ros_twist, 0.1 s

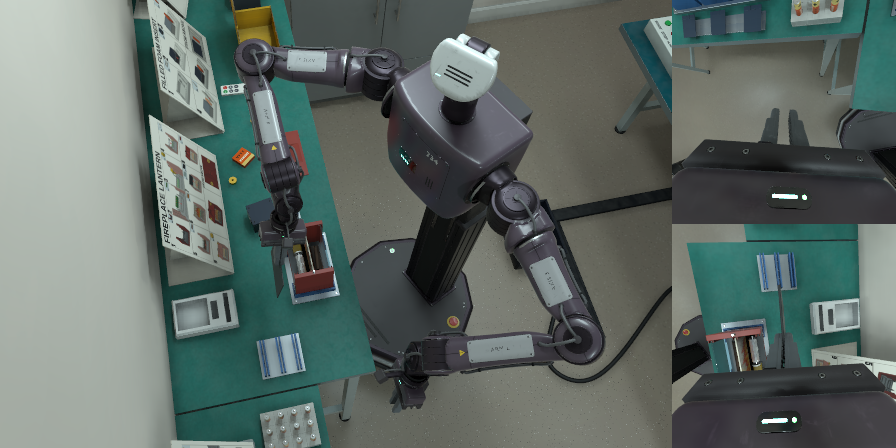R 479 -97 238, 31 21 -93, 88 -44 20, 2. L 450 360 156, 37 13 -92, -42 -86 -29, 13. Base. Camera 780 498 1748, -28 -35 -89, -80 60 2

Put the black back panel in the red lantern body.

right_twist: {linear: {x: -0.153, y: -0.109, z: 0.036}, angular: {x: 0.39, y: 0.32, z: 0.10}}
right_gripper: {position: 0.000}
left_twist: {linear: {x: 0.000, y: 0.000, z: 0.000}, angular: {x: 0.00, y: 0.00, z: 0.00}}
left_gripper: {position: 0.013}
cmd_vel: {linear: {x: 0.000, y: 0.000}, angular: {z: 0.00}}
